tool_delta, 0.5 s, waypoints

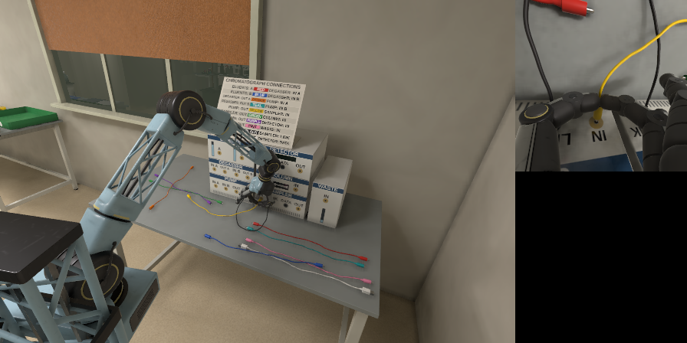R 27 726 1081, -15 96 24, -94 -21 27, 0, tips 0 -13 159, 30 93 177, 0 7 161, -30 100 175. Base. Camera 774, 2 45 89, 100 -4 0

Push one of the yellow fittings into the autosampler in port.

R492502498500500500500t500513492i500500500m500480487r500500499
